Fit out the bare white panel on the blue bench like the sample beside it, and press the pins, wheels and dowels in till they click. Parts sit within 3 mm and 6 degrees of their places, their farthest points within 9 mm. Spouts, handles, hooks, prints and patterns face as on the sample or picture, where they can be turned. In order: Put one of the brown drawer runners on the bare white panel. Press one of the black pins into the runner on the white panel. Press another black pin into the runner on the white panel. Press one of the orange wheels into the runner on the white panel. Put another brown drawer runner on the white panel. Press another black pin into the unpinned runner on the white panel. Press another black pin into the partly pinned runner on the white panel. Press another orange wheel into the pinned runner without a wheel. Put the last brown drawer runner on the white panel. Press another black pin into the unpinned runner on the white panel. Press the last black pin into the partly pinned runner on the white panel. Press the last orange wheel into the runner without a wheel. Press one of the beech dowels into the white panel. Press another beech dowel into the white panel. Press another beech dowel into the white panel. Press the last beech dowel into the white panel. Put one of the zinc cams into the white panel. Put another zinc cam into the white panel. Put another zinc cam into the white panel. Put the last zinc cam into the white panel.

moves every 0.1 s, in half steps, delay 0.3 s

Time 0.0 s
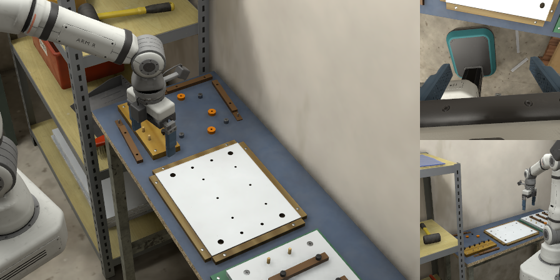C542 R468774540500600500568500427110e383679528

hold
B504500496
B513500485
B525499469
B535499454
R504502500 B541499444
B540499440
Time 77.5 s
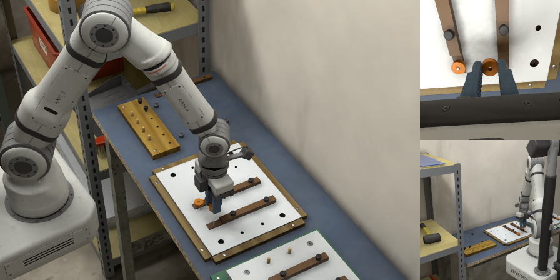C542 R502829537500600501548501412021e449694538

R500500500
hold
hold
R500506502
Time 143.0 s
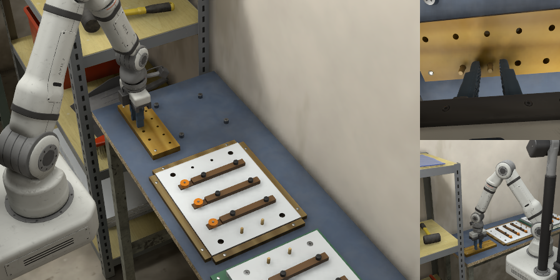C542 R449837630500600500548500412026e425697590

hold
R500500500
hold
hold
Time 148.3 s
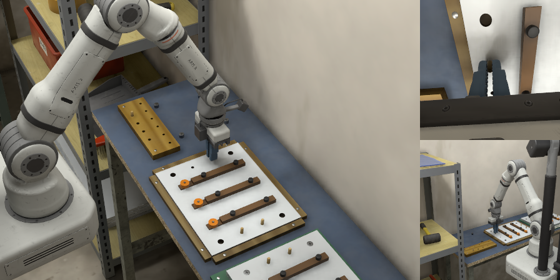C542 R502836591500600500548500412006e453702568

R500526500
R500526500
R500528500
hold
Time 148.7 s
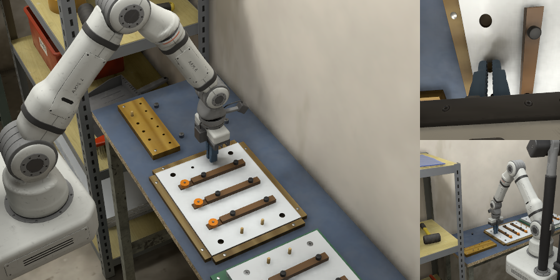C542 R502837591500600500548500412007e454703569

R500510500
R500498500
R500494500
R500492500
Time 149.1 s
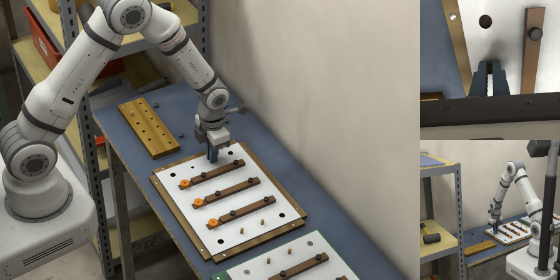C542 R502838591500600500548500412007e455703569

hold
hold
hold
R500500500
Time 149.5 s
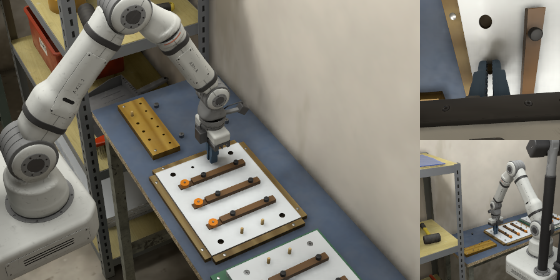C542 R502838591500600500548500412006e454703569

hold
hold
hold
hold
R500496500500500500520
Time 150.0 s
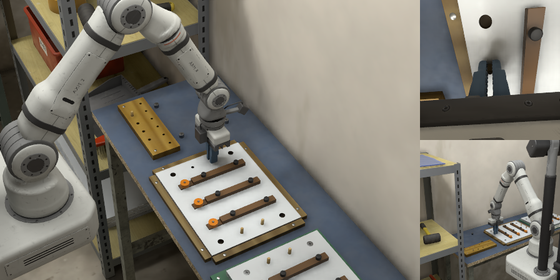C542 R502838591500600500548500412006e454703569

hold
hold
hold
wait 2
R498496500
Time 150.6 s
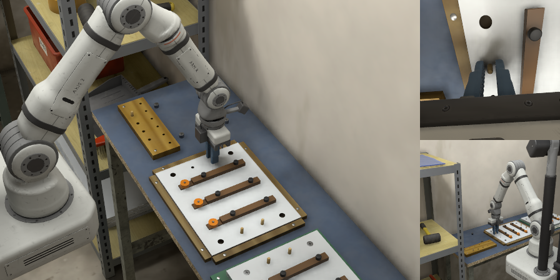C542 R502838592500600500548500412020e454703569

R498482498
R494466502
R483450513
R461446532
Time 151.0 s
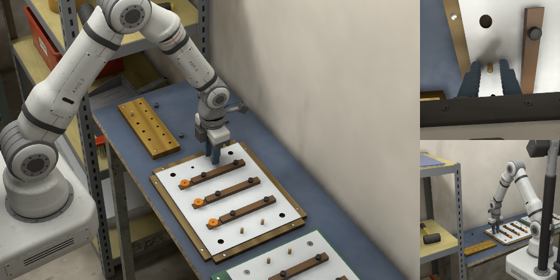C542 R502837592500600500548500412026e454703569

R432462555
R407482574
R394496587
R388498589
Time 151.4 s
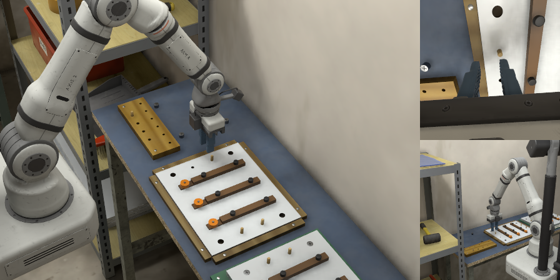C542 R497828596500600500548500412026e447697568

R386500589
R388500591
R388502591
R392502589
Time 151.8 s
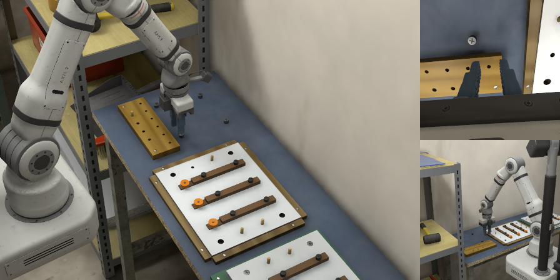C542 R476826613500600500548500412026e436694575

R402504579
R419506566
R448508540
R475506521
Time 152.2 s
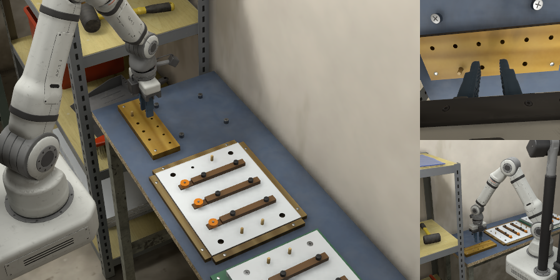C542 R454827631500600500548500412026e425693583

hold
hold
R500500500
hold
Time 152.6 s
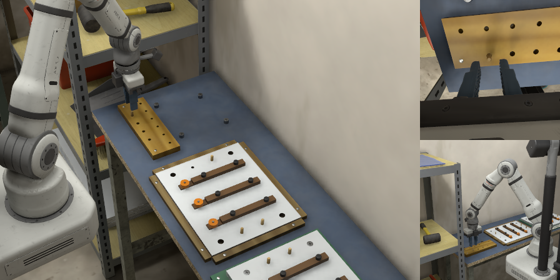C542 R445828638500600500548500412026e420695589

R500500500
R500506500
R500514500
R500526500
R500538500
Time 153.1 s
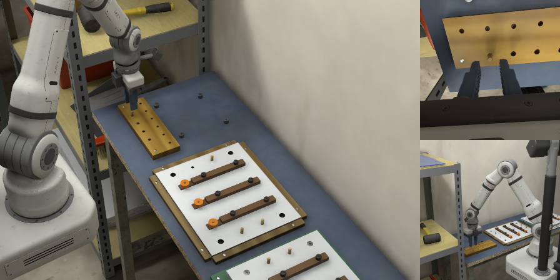C542 R444828639500600500548500412026e420695589

R500538500
R500528500
R500514500
hold
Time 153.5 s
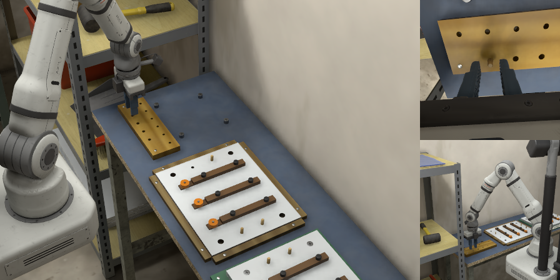C542 R444834639500600500548500412026e421697592

hold
R500500500500500498474
hold
hold
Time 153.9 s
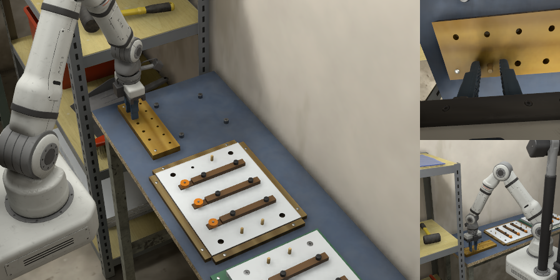C542 R445837639500600500548500412026e422699595

hold
hold
hold
hold
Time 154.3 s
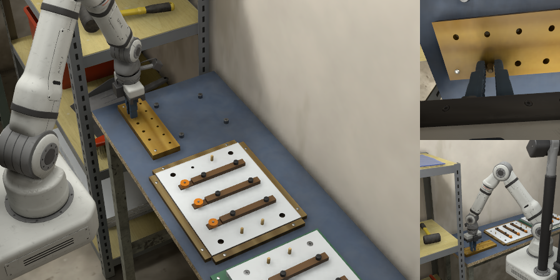C542 R444837639500600500548500412008e422699595

hold
R500484500
R502468498
R509448488
R523440471
R545452444
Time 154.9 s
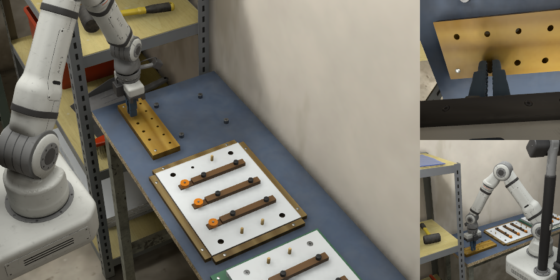C542 R445835639501600500548500412006e422699594

R566472419
R582490402
R587498396
R589500394
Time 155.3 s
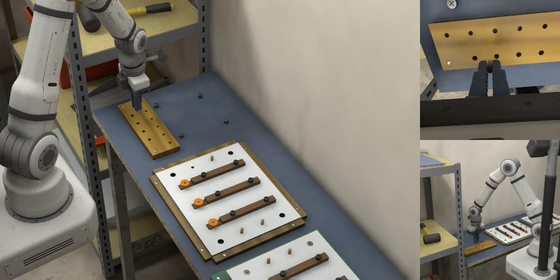C542 R451825631500600500548500412006e421693585

R589500394
R589502394
R587506394
R580516406
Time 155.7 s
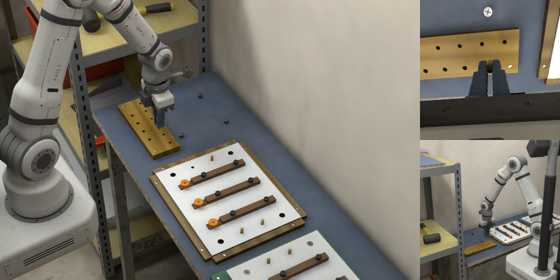C542 R468824610500600501548501412006e428690574

R566522421
R544522450
R523516473
R508510492
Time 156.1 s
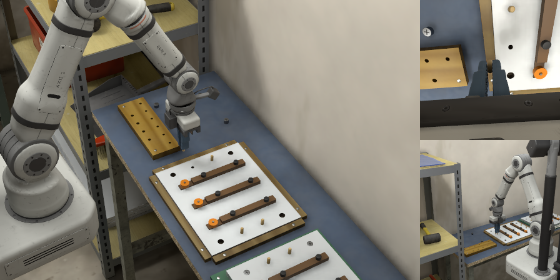C542 R485826590500600501548500412006e437691565

R502504498500500500500
hold
hold
R500510502
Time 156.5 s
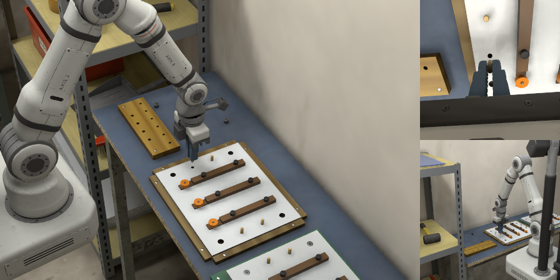C542 R489829585500600500548500412006e442693563

R500522502
R502528500
R500524500
R500520500
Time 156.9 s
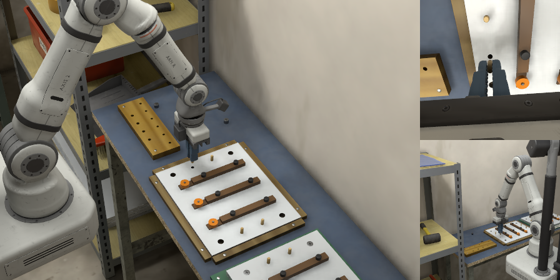C542 R489830585500600500548500412006e443693563

R498518500
R500512500
hold
hold
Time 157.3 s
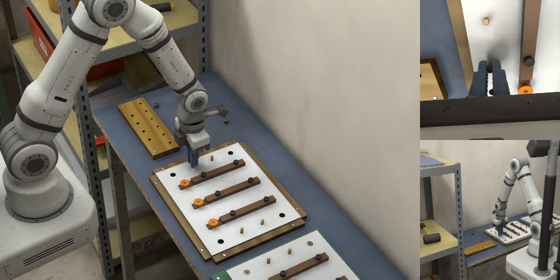C542 R489835585500600500548500412007e446696565

hold
R500508500
R500516500
R500520500
R500524500
R500526500
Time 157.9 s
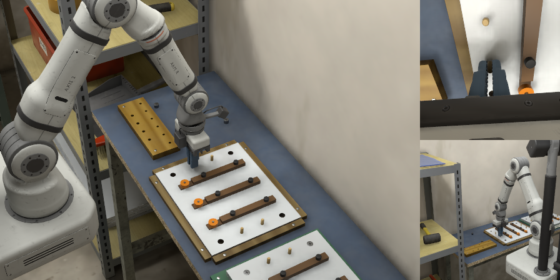C542 R489836585500600500548500412006e447697565

R500526500
R500528500
hold
R500512500
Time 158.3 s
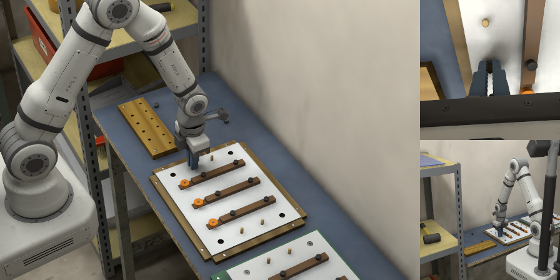C542 R489838585501600500548500412007e449698566

R500500500
R500496500
R500494500
hold
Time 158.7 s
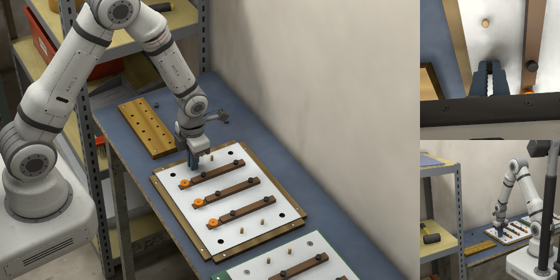C542 R489838585500600500548500412007e449698566

hold
hold
R500500500
hold
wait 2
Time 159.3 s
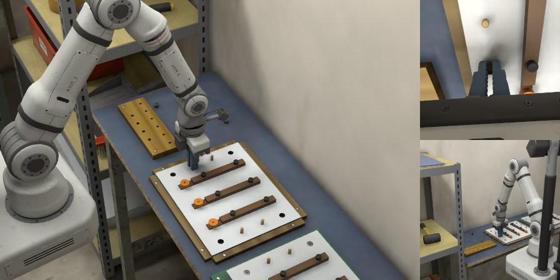C542 R489838585500600500548500412006e449698566

R500500500
hold
hold
hold
R500500500500500500520
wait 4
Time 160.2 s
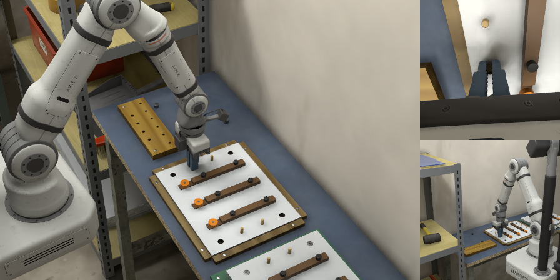C542 R489838585500600500548500412007e449698566

hold
R500496500
R500480500
R498460506
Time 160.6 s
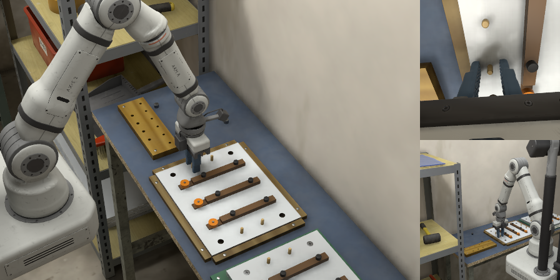C542 R489838585500600500548500412026e449698566

R491444524
R485444555
R474464595
R468490624
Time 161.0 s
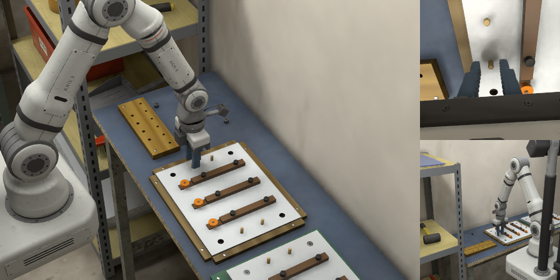C542 R489833586500600500548500412026e446696565

R466516630
R469532614
R480534577
R490528541
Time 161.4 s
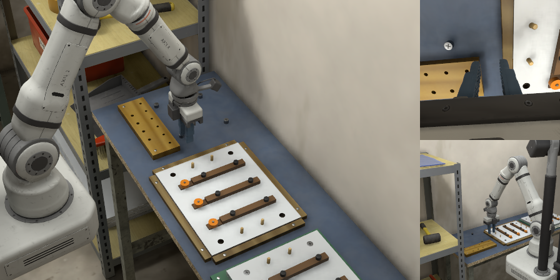C542 R484827605500600500548499412026e439694571

hold
R500506502
R500500500
hold
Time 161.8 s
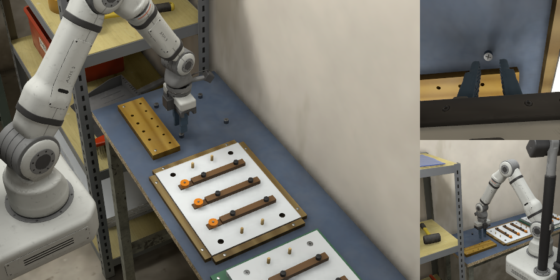C542 R480833619500600500548500412026e440699582

hold
R500504500
R502510502
R504520504
R502528504
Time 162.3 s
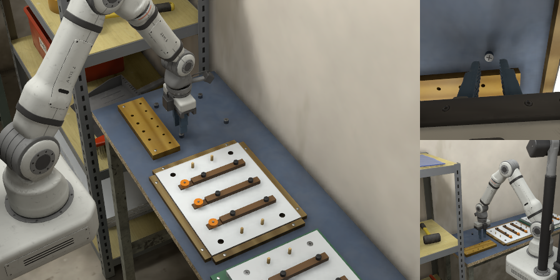C542 R480833619500600500548500412026e440699582

R500530502
R500522500
R500514500
hold
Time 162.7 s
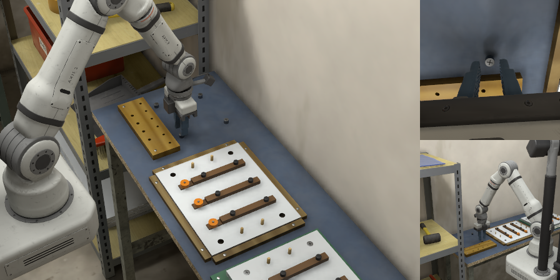C542 R481837620500600500548500412026e442702584

hold
R500498500500500500474
hold
hold
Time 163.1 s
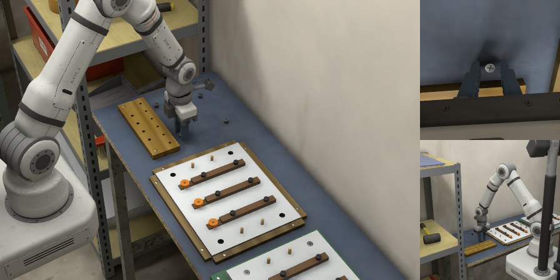C542 R481841620500600500548500412026e444704586

hold
hold
hold
hold
hold
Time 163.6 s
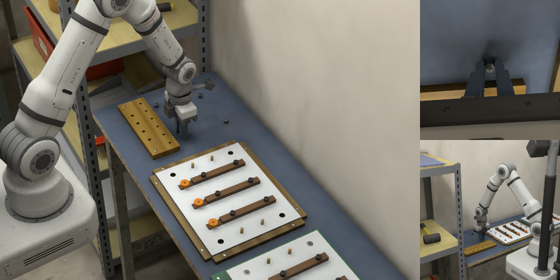C542 R481840620500600500548500412014e444704586

R500482498
R502464496
R511440485500498500500
R525432469500496500500
R551446440500492500500
R572472415500490500500
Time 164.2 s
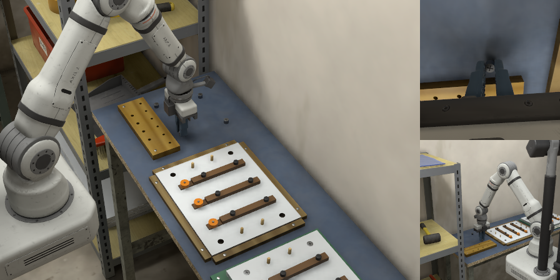C542 R481837620500600500548500412013e442702584

R587492398500490500500
R591498392498488500500
R591500390498488500500
R591502390498488500500
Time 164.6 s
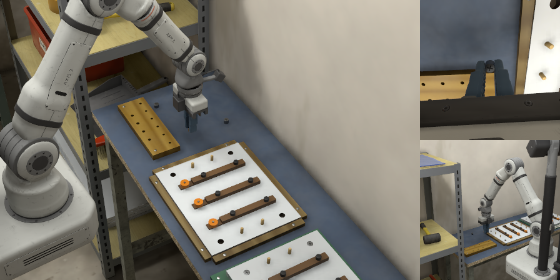C542 R490827609500600501552500415013e442697574

R593502390500488498500
R593500390500488498500
R593500390500488498500
R593500390498488500500
